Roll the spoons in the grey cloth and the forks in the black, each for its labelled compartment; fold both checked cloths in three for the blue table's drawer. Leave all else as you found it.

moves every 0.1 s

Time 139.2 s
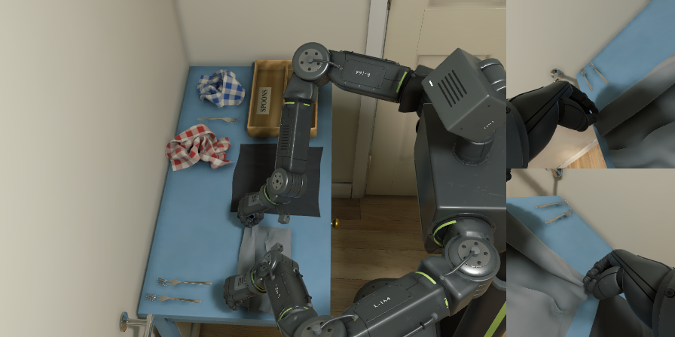C553 R471831451497600500400497509000t513539602i517545605m503546604r489542602l477543592e516748510 L464831399496600500600504491000t512463602i518454605m503456604r489458603l477457592e509751334

R519484498500500502500 L520484497500500502500
R518487498500500502500 L520487498500500502500
R518490499500500502500 L518489498
R518492499 L519491498500500501500
R519492498500500502500 L519492498500500501500
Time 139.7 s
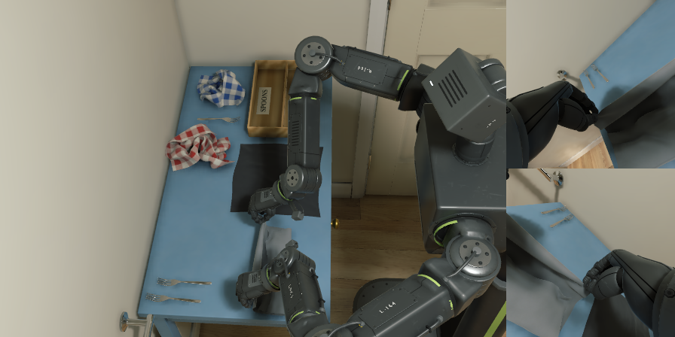C553 R478826450494600500401494509000t513539602i517545605m503546604r489542602l477543592e518745512 L472826398494600500599506491000t512463602i518454605m503455604r489458603l477457592e512749330

R519492498 L519493498501500502500
R519493498 L518493498
R517494499501500501500 L517494499e503497496
R515495499 L515495499500500501500
R511497499 L512497499
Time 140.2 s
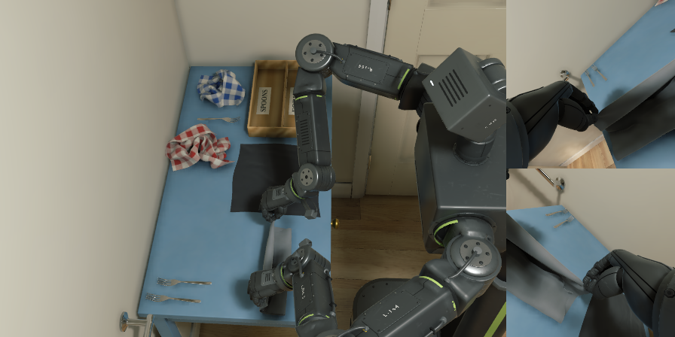C553 R485824449492600501401492509000t513539602i517545605m503546604r489542602l477543592e518744513 L478823398492600501599508491000t512463602i518454605m503455604r489458603l477457592e514748327

R508498499 L509498499
hold
R503499500
hold
hold
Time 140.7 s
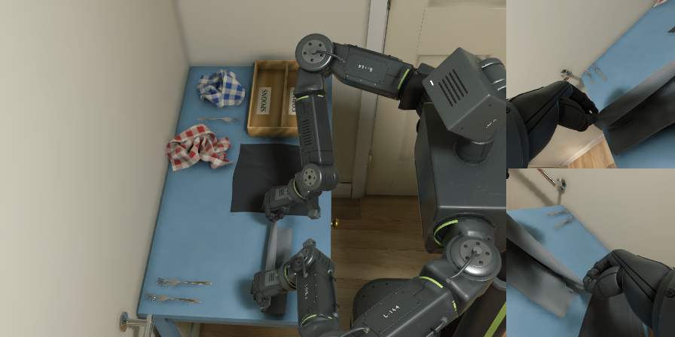C553 R487823449492600501401492509000t513539602i517545605m503546604r489542602l477543592e518744513 L480823397491600501599509491000t512463602i518454605m503455604r489458603l477457592e514748327

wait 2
R503498500 L503498500
R505497499 L505497500
R508495499500500499500 L508495499500500499500
R511494499 L511493499499500498500
R513494499499500498500e500491498 L513493498499500497500
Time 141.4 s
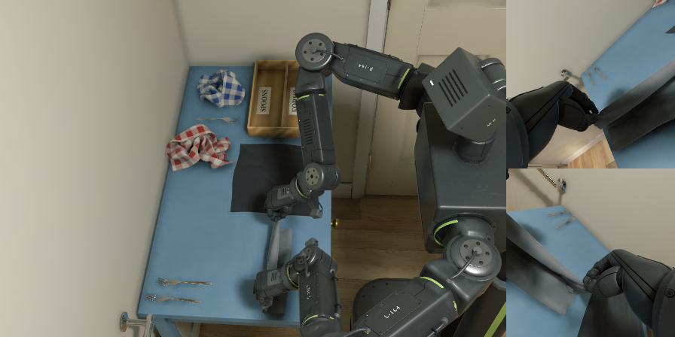C553 R489822449493600501401493509000t513539602i517545605m503546604r489542602l477543592e518743513 L482822397492600501599508491000t512463602i518454605m503455604r489458603l477457592e515748326

R514495499499500498500e499488496 L514494499
R514497498500500497500e498489494 L514498499500500497500
R515500498500500497500e498492494 L515501498
R515504498500500497500e498498496 L515505498500500497500
R515507499500500497500e498503496 L516507498500500497500
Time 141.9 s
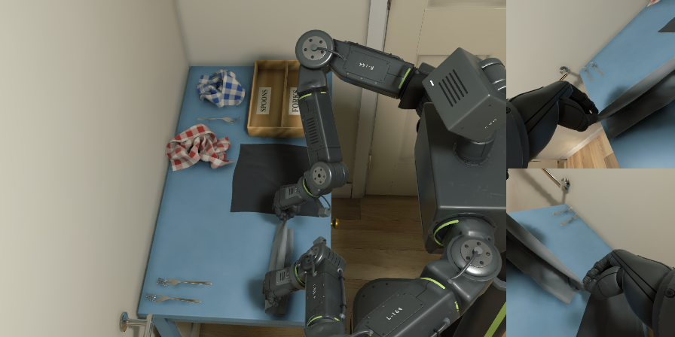C553 R495822448496600500400496509000t513539602i517545605m503546604r489542602l477543592e518740511 L488821396496600500600504491000t512463602i518454605m503455604r489458603l477457592e516748324

R515509499500500497500e498507498 L516509499500500497500
R515511499500500497500e497506496 L516510499499500497500
R515511498e496505494 L516511499
R515512498e495503493 L515511499
R514512498500500499500e495504490 L514512499
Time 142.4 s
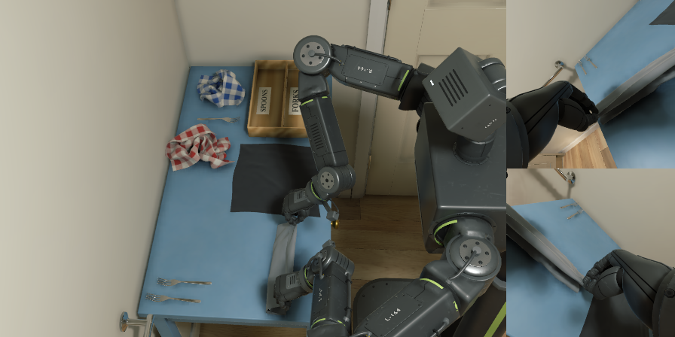C553 R501826447500600500400500509000t513539602i517545605m503546604r489542602l477543592e516742509 L494826396500600500600500491000t512463602i518454605m503455604r489458603l477457592e516750325

R512513499e495504489 L513513499
R511514500e495505490 L512515498
R511515499e496511493 L512516498
R511515499e497514495 L511516499
R510514499e497513495 L510515499
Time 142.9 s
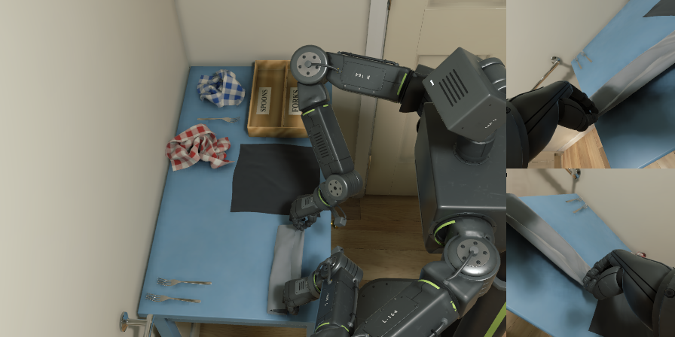C553 R505832447500600500400500509000t513539602i517545605m503546604r489542602l477543592e514746505 L499832395500600500600500491000t512463602i518454605m503455604r489458603l477457592e516755325

R508511499 L508512500
R506508500 L506508500
L504505500
hold
hold
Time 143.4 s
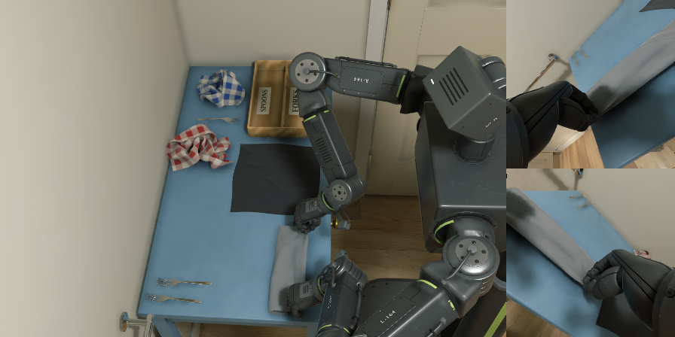C553 R507836447500600500400500509000t513539602i517545605m503546604r489542602l477543592e514748504 L501836395500600500600500491000t512463602i518454605m503455604r489458603l477457592e516758326

hold
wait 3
R501502500 L501502500500500499500
R501504500500500499500 L501504500
R502506500499500498500 L502505500500500497500
R502505500499500497500 L502505500500500497500t502491497
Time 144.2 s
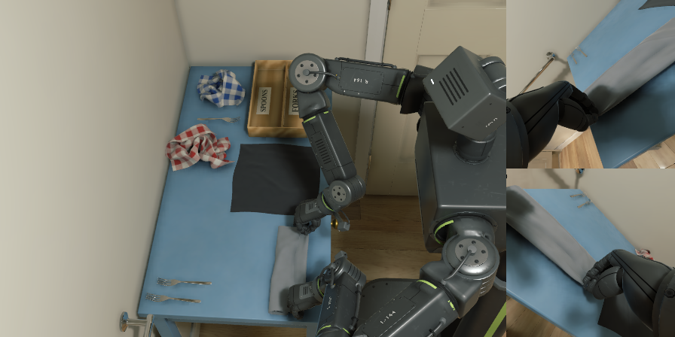C553 R507837447502600500400502509000t513539602i517545605m503546604r489542602l477543592e514749504 L501837395502600500600498491000t512463602i518454605m503456604r489458603l477457592e516758326

R502504500499500497500t501503499i500496499m500499500r500502500l500502500 L502504500500500497500t501495498i499505498m500500499r500498500l500498500
R502502500500500497500t500496501i500502500m500502500r500506500l499506500 L502502500500500497500t501503501i500499500m500497500r500494500l499494500
R503501500t500490503i500506501m500505501r501507500l499509500 L503501500t500509502i500496501m500494501r500492500l500491500
R504500500500500498500t500490503i500505501r500507500l499507500 L504500500500500498500
R504500500500500498500t500489502i500507501m500506501r500508500l500507500 L505500500500500498500t500511502i500493501m500493501r500493500l500495500
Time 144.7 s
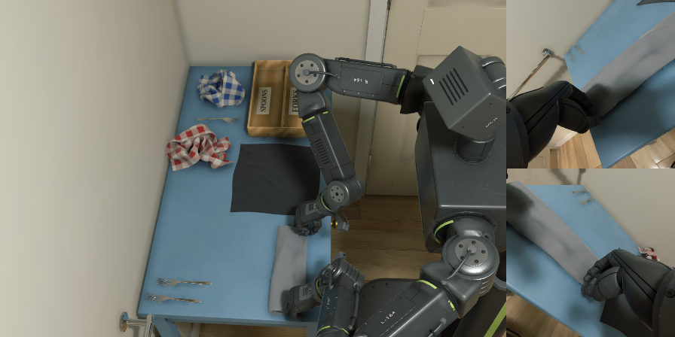C553 R508838446505600500401505509007t513530605i517549605m503550605r490549602l476551592e514749504 L502838394506600500599494491007t512470604i518451606m503450605r489451602l476449592e516758326

R505499500500500498500t500496500i500502500m500502500r500503500l501503500 L505499500499500498500t500504500i500497500m500498500r500497500l501497500
R505499500500500498500t500494500i500506500m500506500r500506500l501506500 L505499500499500498500t500506500i500494500m500495500r500493500l500494500
R506500500499500498500t500499500i500501500m500501500r500501500l500501500 L505499500499500498500t500501500i500499500m500499500r500498500l500497500
R505500500499500497500t500494500i500506500m500506500r500506500l500506500 L505500500500500497500t500506500i500494500m500494500r500493500l500493500
R506500500499500497500t500495500i500505500r500505500l500505500 L506500500500500497500
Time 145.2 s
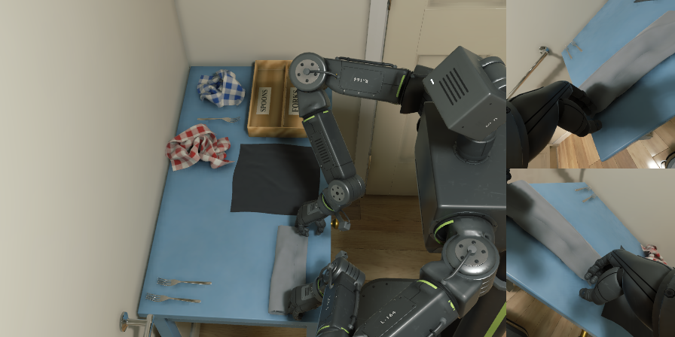C553 R510838446509600499401509509020t513523605i517555605m503556605r489556602l477558592e514749505 L504838394509600499599491491020t512477605i518444606m503444605r489443602l477442592e516758326

R507500500500500496500 L507500500500500497500
R508501500500500496500m500502500 L508501500500500496500
R510501500500500495500 L510501500499500495500e497496501
R511501499499500494500 L511501500499500494500
R512501499499500493500 L512501499499500493500
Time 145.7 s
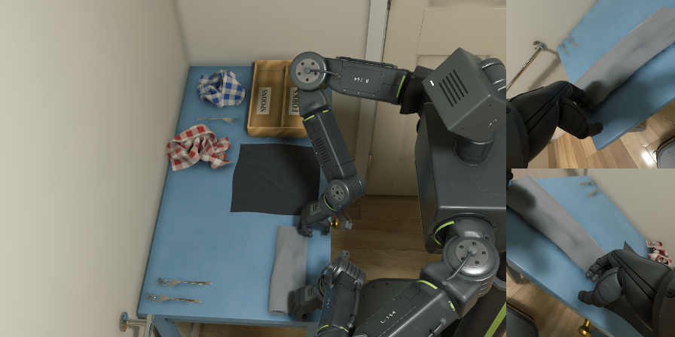C553 R514839446516599498402516509026t513520605i517559605m503559605r489559602l477561592e514749505 L508839394516599498598484491026t512480604i518441606m503441605r489440602l477439592e516757326

R512501499499500494500 L512501499500500493500
R513501499500500494500 L512500499500500494500
R513500499500500495500 L513500499499500495500
R514500499500500495500 L514500499499500495500
R513500499499500495500 L514500499499500495500
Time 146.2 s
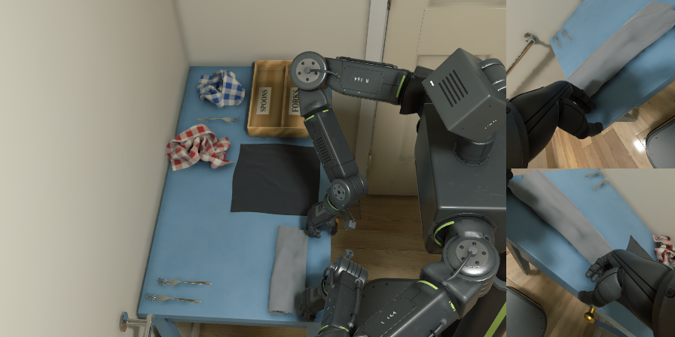C553 R519839446524597498403524509026t513520605i517559606m503559605r489559602l477561592e514750505 L513839394524597498597476492026t512480604i518441606m503441605r489440602l477439592e516757325

R513500500499500496500 L513499500500500496500
R511499500500500497500t500498500i500502500m500502500r500502500l500502500 L511499500500500497500t500503500i500498500m500498500r500498500l500498500
R509496500t500497500 L509496500
R507492499t500498500 L507493499t500502500
R505487500t500496500i500503500m500503500r500503500l500503500 L505487499t500503500i500497500m500497500r500497500l500497500e501492499
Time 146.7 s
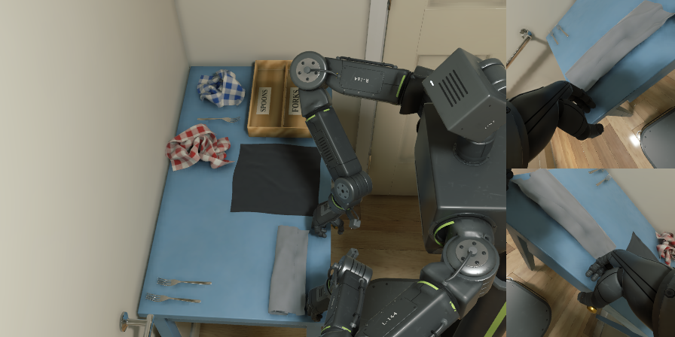C553 R523838445527596498404527509030t512518605i517561606m503561605r489561602l477563592e514750506 L517838393527596498596473492030t512482604i518439606m503440605r489438603l477437592e516757325

R505483500t500498500i500502500m500502500r500502500l500502500 L504483500r500498500e500488499
R504482500t500496500i500504500m500504500r500504500l500504500 L504482500t500504500i500496500m500495500r500496500l500496500
R502483500t500498500i500502500m500502500r500501500l500502500 L503483501t500502500i500498500m500498500r500499500l500498500
R498487501t500495500i500505500m500505500r500505500l500505500 L499486501500500501500t500505500i500495500m500495500r500496500l500495500
R493490501500500502500t500498500i500501500m500502500r500502500l500502500 L493489502500500502500t500502500i500498500m500499500r500498500l500498500
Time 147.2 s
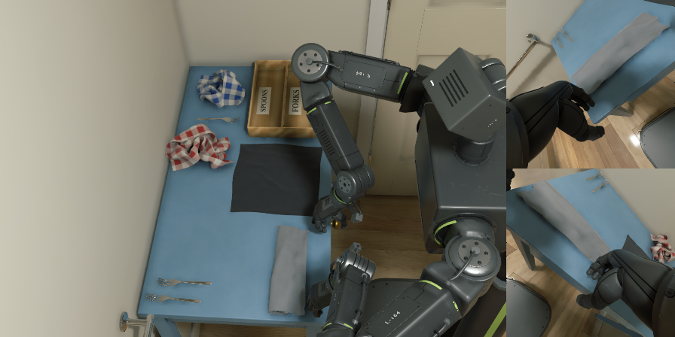C553 R523831445527596498404527509040t512513605i518566606m503566605r489566602l477568592e515745506 L517831393527596498596473492040t512487604i518434606m503434605r489434603l477432592e517753323

R485491502500500504500t500495500i500505500m500505500r500505500l500505500 L485491503500500504500t500505500i500495500m500495500r500495500l500495500
R477492502500500505500t500498500i500501500m500501500r500501500l500501500e502486502 L478492505500500505500t500502500i500499500m500498500r500498500l500499500
R469492503500500507500t500494500i500506500m500505500r500505500l500505500e503488503 L472493506500500507500t501506500i500495500m500495500r500495500l501497500
R465493504501500508500t500498500i500502500m500502500r500502500l500501500e502487502 L468493507501500508500t501502500i500498500m500498500r500498500l500499500
R463494504501500509500t500494500i500506500m500506500r500506500l501503500e502492503 L465494508501500509500t500506500i500494500m500495500r500494500l501496500
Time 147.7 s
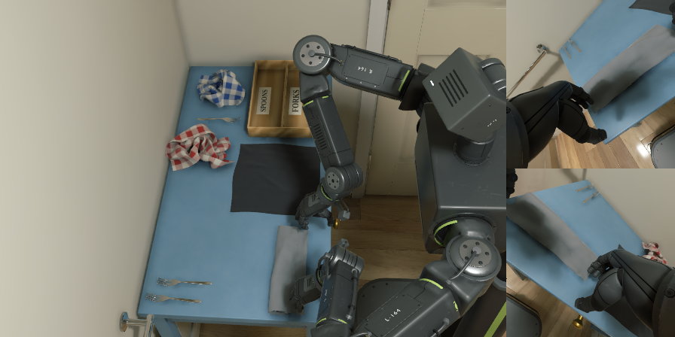C553 R512828446519598498402519509050t512508605i518571606m503570605r489571602l477573592e516740508 L506828395519598498598481492050t513492604i518430606m503429605r489429603l477428592e516750325

R463494504501500509500t501498500i500502500m500502500r500502500 L465494508501500509500t500502500i500498500m500498500r500498500l500497500
R465495504501500508500t501494500i500505500m500505500r500506500l500505498 L467495507501500508500t500506500i500495500m500495500r500495500l500495499
R468496504501500507500t500497500i500503500r500503500l500503499 L471495506501500507500t500503500i500498500m501497500r500498500
R476497503500500506500t500494500i500505500m500506500r500505500l500505498 L477496505501500506500t500506500i500495500m501494500r500495500l500495498e496497506
R483498502500500505500 L484497503500500505500t500504500
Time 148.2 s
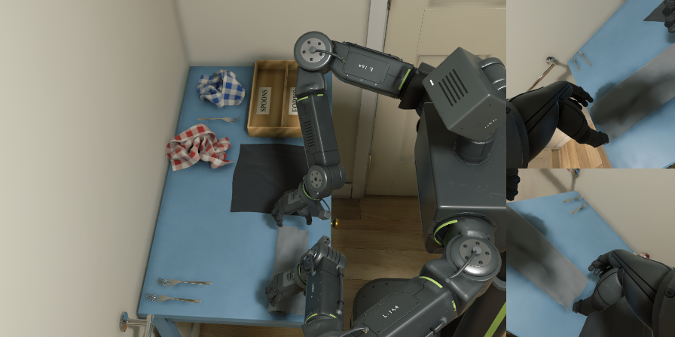C553 R498826448509600499401509509063t513502605i518577606m503577605r489577602l477577591e516738508 L493826398509600499599491491062t513498605i518424606m504423605r489423603l477422591e514749327

R491498501t500497500 Lm500497500
Rr500501500 L497499501t500501500
hold
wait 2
R499503501500500501500t500502500i500499500m500498500r500498500l499500500 L499503503500500501500i500498500l500499500
R496507501t500503500m500499500r500496500l499498501 L496507505500500502500t500499500i500500499m500501500
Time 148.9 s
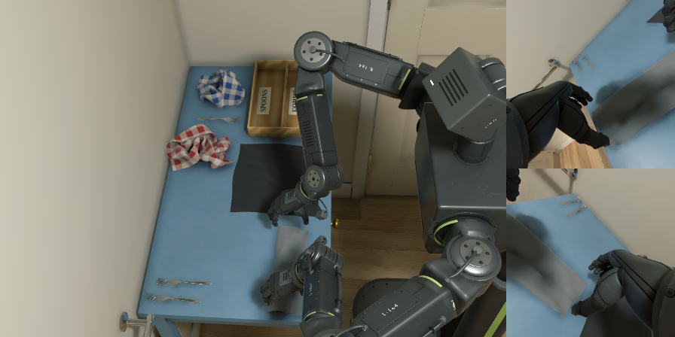C553 R496826448507600499401507509066t512500605i518578606m503579605r489578602l477578591e516738509 L491826398507600499599493491066t512500604i518422606m504421605r489422603l477421590e513749328

R492513501500500503500t500508501i500497500m500498500 L492513509500500503500t500495501i500501500
R490518502500500504500t500503500m500496500r500496500l500497501 L489517511501500503500t500499500i500500499
R491520502t500503500i500497500m500495500r500497500 L489519511501500503500i499500500
R492519502500500503500i500497500m500495500 L491519509501500503500
R496517501t500499500i500500499m501500500 L495517506
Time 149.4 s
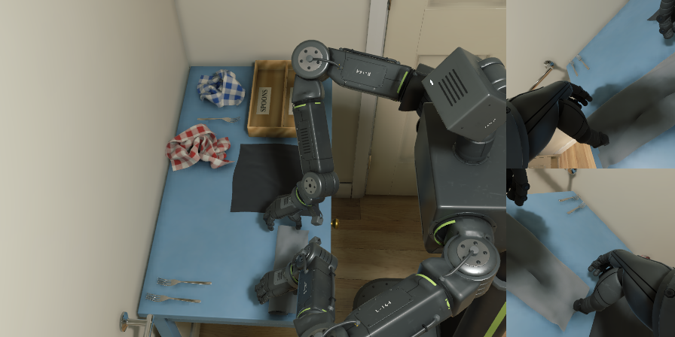C553 R492833448503600500400503509056t513505605i518574606m503573605r489573602l477574592e515744507 L487833402503600500600497491064t512499605i517422605m504422605r489422603l477420590e511754333

R499515500t500506500i500497500m500499500 L499515503i500501500
R500513500t500499500i500501500 L501513501e497506507
R501512500t500505500i500497501m500497500 L501512500e498506505
R501511500t500499500i500499500m500499500 L501511500e498504504
R501510500t500504500i500497500m500499500 L501510500e499506504
